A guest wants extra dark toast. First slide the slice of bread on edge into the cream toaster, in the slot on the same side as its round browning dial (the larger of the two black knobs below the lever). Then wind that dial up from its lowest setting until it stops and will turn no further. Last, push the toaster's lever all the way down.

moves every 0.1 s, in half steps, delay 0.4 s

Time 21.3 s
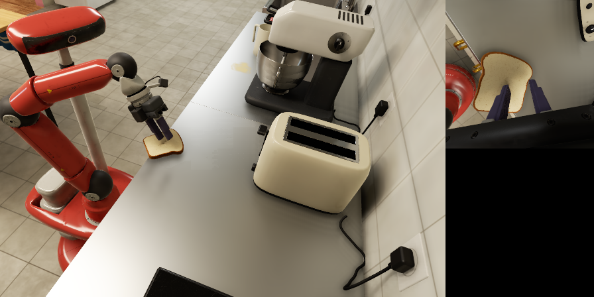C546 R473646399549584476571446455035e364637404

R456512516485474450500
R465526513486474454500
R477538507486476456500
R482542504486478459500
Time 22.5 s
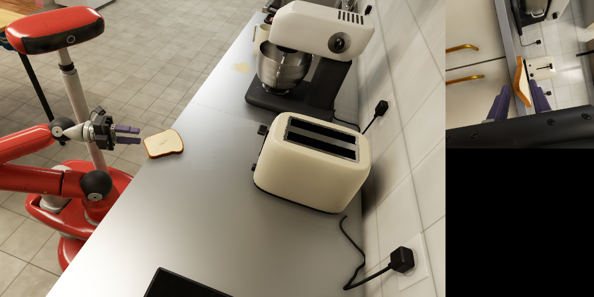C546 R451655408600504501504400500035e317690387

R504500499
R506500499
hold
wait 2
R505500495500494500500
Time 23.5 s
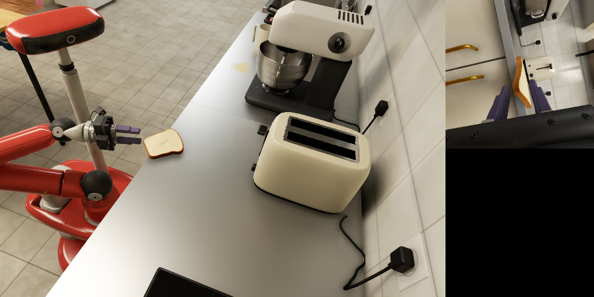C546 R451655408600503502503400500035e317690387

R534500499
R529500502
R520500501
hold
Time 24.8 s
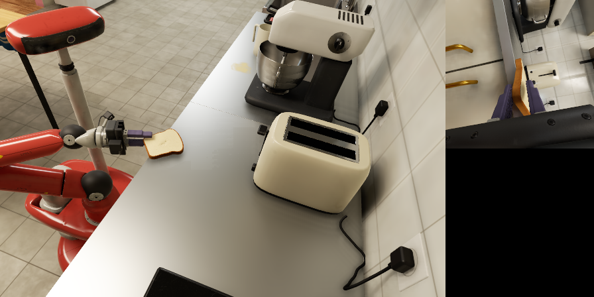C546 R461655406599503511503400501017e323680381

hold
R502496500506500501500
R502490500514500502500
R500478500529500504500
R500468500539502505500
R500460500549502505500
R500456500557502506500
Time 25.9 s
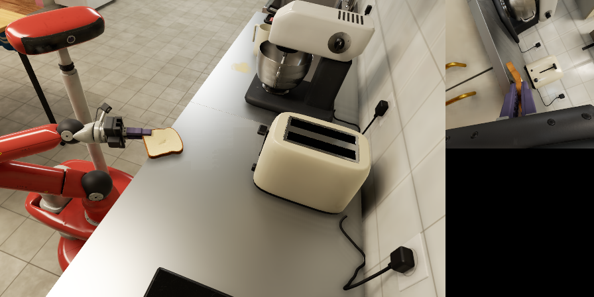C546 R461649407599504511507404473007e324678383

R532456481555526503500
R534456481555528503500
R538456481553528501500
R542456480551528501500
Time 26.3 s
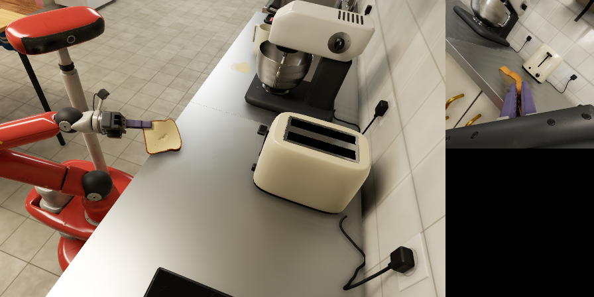C546 R462640406600504506507421439007e325671394

R551450477545524502500
R563444471539520503500
R580436467531516502500
R592430465524514501500
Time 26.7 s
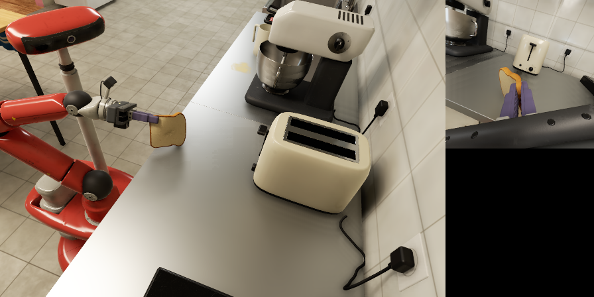C546 R470630402599507487492455411007e333661416

R600426462520512499500
R600426462518510500500
R592432467516508500500
R579442471514508500500
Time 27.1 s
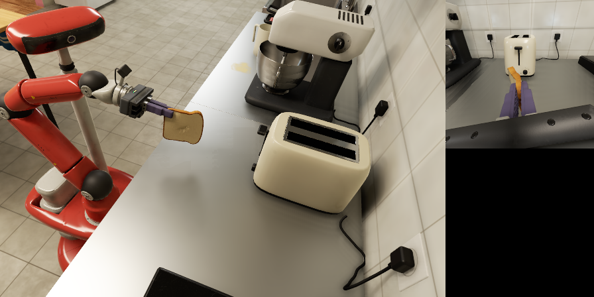C546 R482618397596515475478481404006e350648427

R556456478510506499500
R534472485508504497500
R515484494
hold
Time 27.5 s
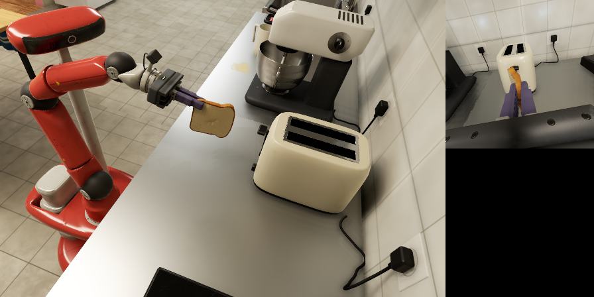C546 R500605391594519471472493404006e375635425

hold
hold
hold
hold
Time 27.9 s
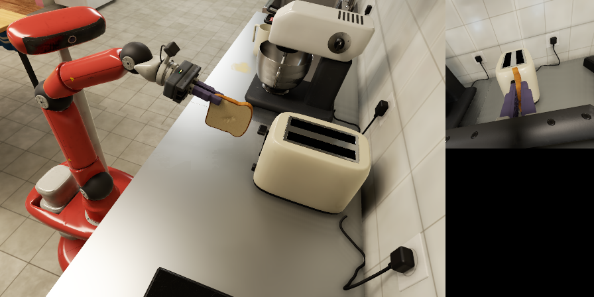C546 R512597388593521469468500405006e386632422

R497500496
hold
R498498498
hold
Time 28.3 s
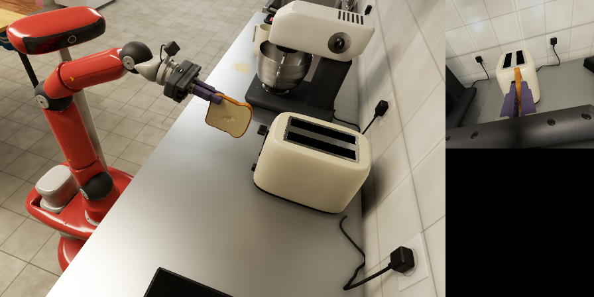C546 R511597388593521469468500405006e386632422

hold
hold
hold
hold
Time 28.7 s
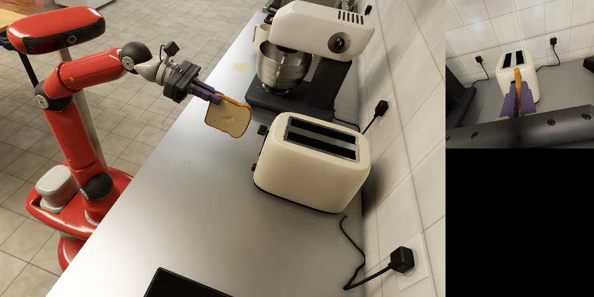C546 R511597387593521469468500405006e386632422

R509492493500500498500
R525482489497498496500
R550464479497498490500
R569450472496498486500
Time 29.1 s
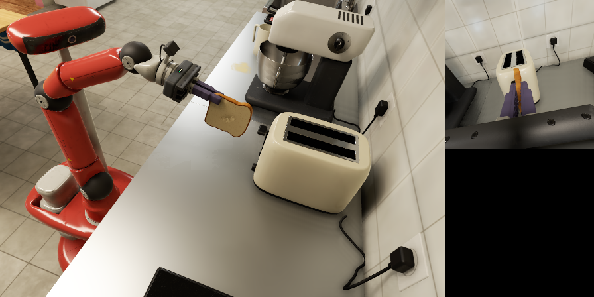C546 R511597388593521469468500405006e386632422

R586448466496500484500
R596450463494500485500
R599464460496498488500
R598478462497498492500
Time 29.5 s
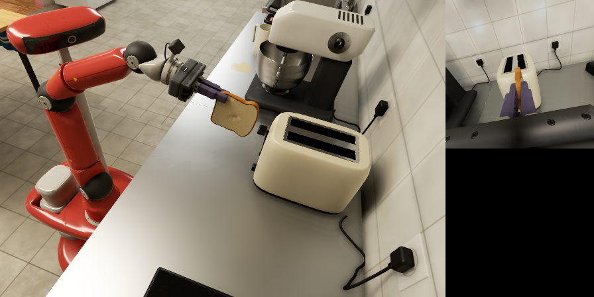C546 R515594386593519469469500405006e391630419

R594490465
R593496469499500496500
R585500470
R571500474
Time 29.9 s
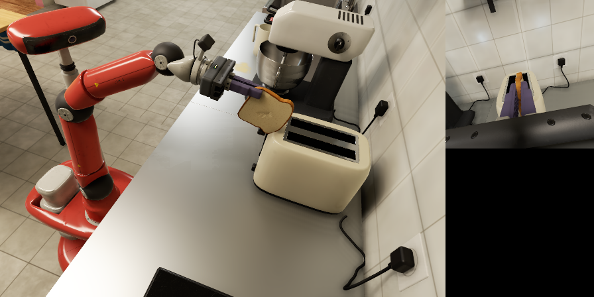C546 R536583379595508469469500405006e410629406

R548496481
R529498488
R511496494500500498497
hold
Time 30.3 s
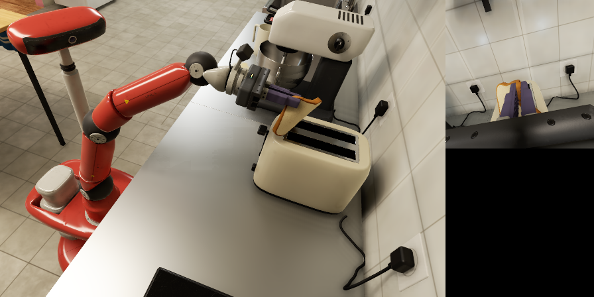C546 R556583372595507469469500405006e432634393

hold
hold
hold
hold
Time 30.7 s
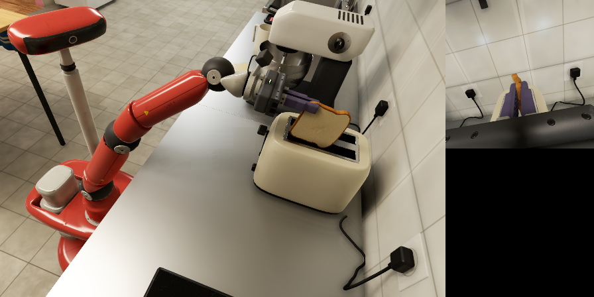C546 R563583369595506469469500405005e444639391

R498500498500500500509
hold
R496498499
hold
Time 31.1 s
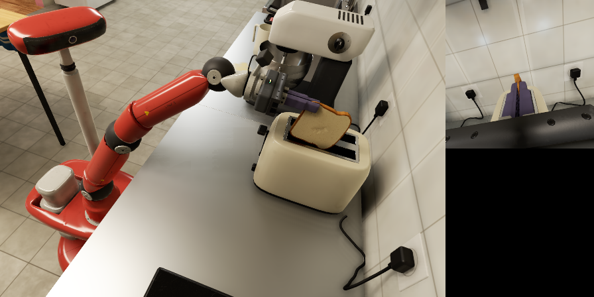C546 R563583369595506469469500405002e444639391

hold
hold
hold
hold
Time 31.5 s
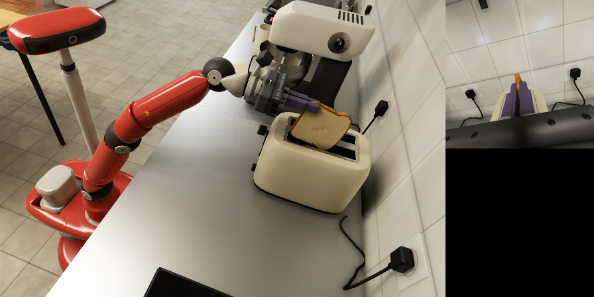C546 R564583369595506469469500405003e444639391

hold
hold
hold
hold
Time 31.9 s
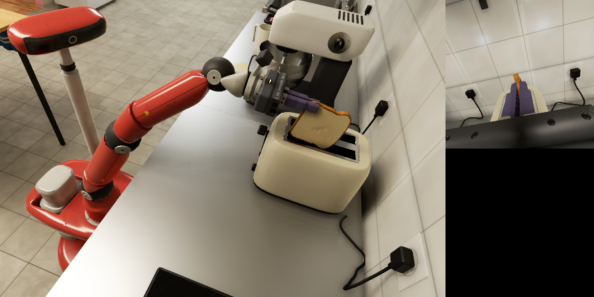C546 R563583369595506469469500405003e444639391

hold
hold
hold
hold
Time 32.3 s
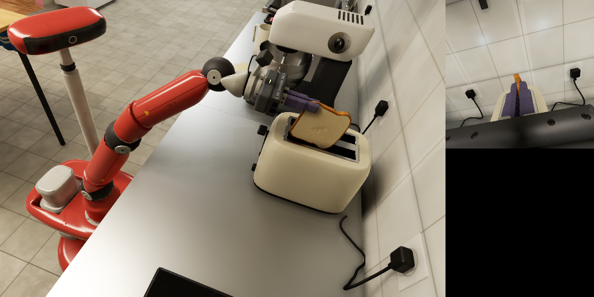C546 R563583369595506469469500405003e444639391

R500498498500502498500
R504500497497506494500
R506504499497510492500
R506508497497512492500
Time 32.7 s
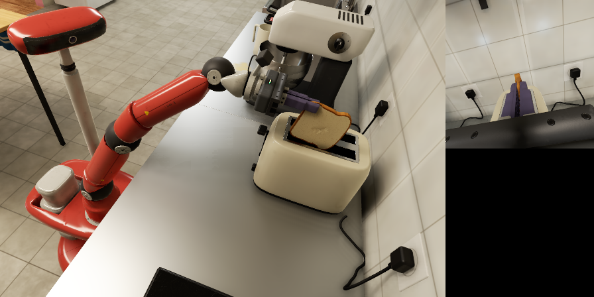C546 R563583369595506469469500405003e444639391

R502514498
R500524498500504500500
R495528497
R496532499502500502500
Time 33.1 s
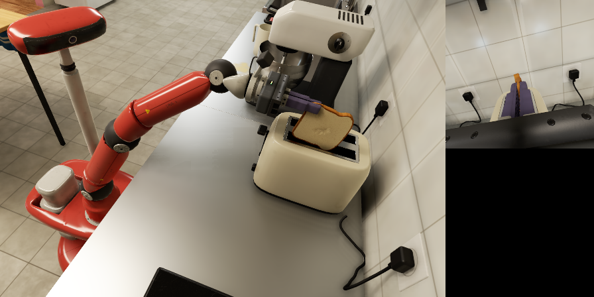C546 R565583369594503466466500406003e443638392

R496534499503500504500
R496536499
R496536499501500504500
R496534499503500504500
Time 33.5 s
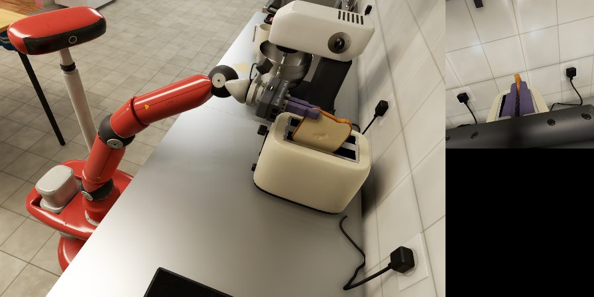C546 R565588369593501462462500407003e439636394

R496526499
R498518498500500502500
hold
R498500500
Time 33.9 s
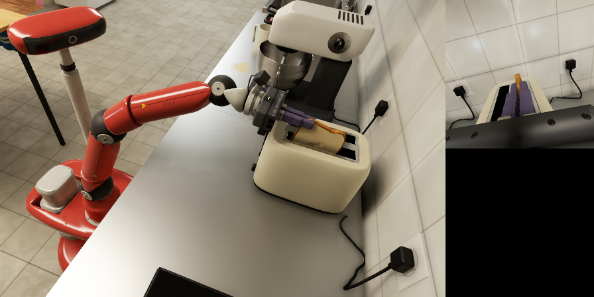C546 R565596369592504462462500407003e433634395

hold
hold
hold
hold
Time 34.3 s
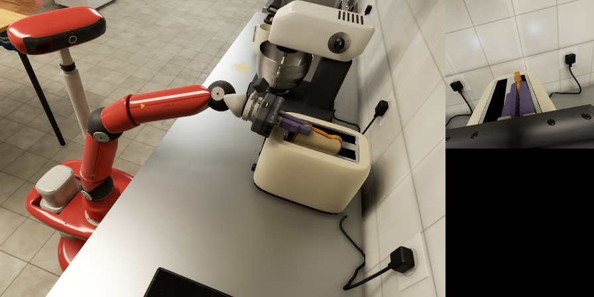C546 R565600369592505462462499407003e432633396

R496498499
hold
R496496499
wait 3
R498498498500500500531
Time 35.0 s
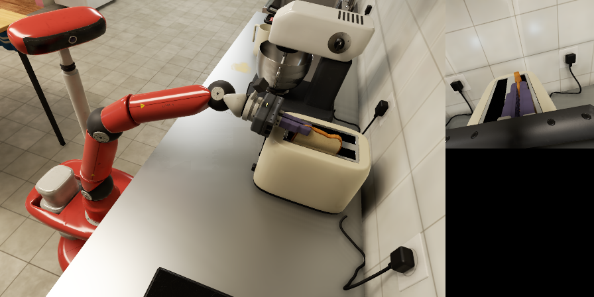C546 R565600369592506462462500407003e431633396

hold
hold
R496498499
hold
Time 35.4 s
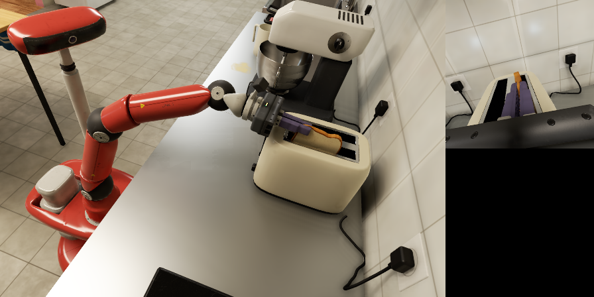C546 R565600369592506462462500407006e431633396

hold
R494496501
R486492502
R475486508
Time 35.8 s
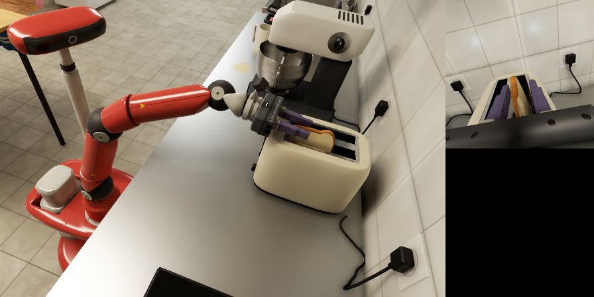C546 R565600369592506462462499407034e431633396

R459480512498502502500
R444482516493504511500
R430488518487508520500
R424498519480514531500
R420510521473518542500
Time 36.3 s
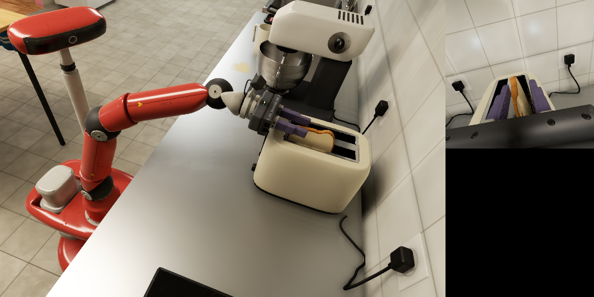C546 R562598370592506462462499407034e429632396

R420522519470520549500
R422534519471520550500
R433554515470522549500
R443580514468522549500
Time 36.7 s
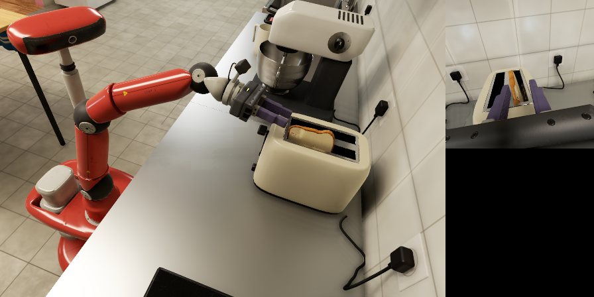C546 R551596373590512458459489410034e421630401

R457604512470520549500
R469620510472520546500
R482624504472520546500
R496616501472520544500
